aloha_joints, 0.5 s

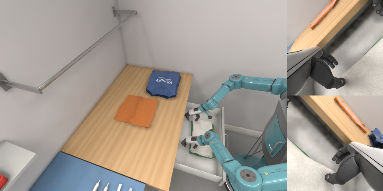R joints 84 30 -92 89 38 -61 69, 620 -121 712, -2 0 -100, 100 8 -2, 44, tips 15 17 124, 21 76 125, 4 77 125. L joints 90 30 -101 93 39 -60 78, 606 119 712, -2 0 -100, -100 5 2, 44, tips 15 -17 124, 21 -76 126, 4 -76 125. Torso joints 178. Base. Camera 682 694 1730, 29 -66 -69, -94 -34 -6
[1.568, 0.529, -1.761, 1.621, 0.681, -1.054, 1.368, 0.46, 0.015, -0.017, 0.124, 0.021, -0.076, 0.126, 0.004, -0.076, 0.125, 1.465, 0.525, -1.600, 1.556, 0.663, -1.070, 1.204, 0.46, 0.015, 0.017, 0.124, 0.021, 0.076, 0.125, 0.004, 0.077, 0.125, 0.178, 0.000, 0.000, 0.000]

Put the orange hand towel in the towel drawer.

[1.656, 0.560, -1.742, 1.703, 0.760, -1.120, 1.349, 0.45, 0.015, -0.018, 0.124, 0.021, -0.077, 0.126, 0.004, -0.076, 0.125, 1.529, 0.557, -1.562, 1.638, 0.727, -1.149, 1.184, 0.46, 0.015, 0.017, 0.124, 0.021, 0.076, 0.125, 0.004, 0.076, 0.125, 0.178, 0.000, 0.000, 0.000]
